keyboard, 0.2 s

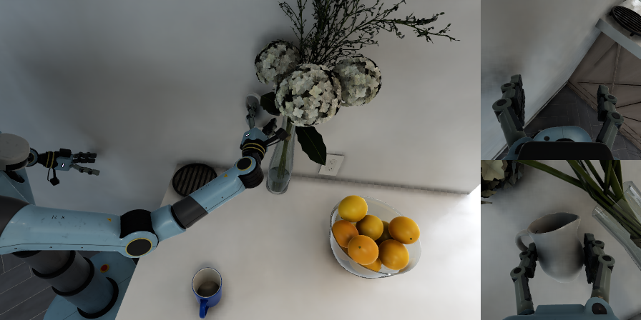R 84 482 673, 20 -12 97, 68 73 -5, 70. L -572 804 732, 77 54 34, 52 -21 -83, 104. Camera 819, 2 72 70, 100 -3 0

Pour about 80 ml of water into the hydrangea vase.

R> w1 q1 x15
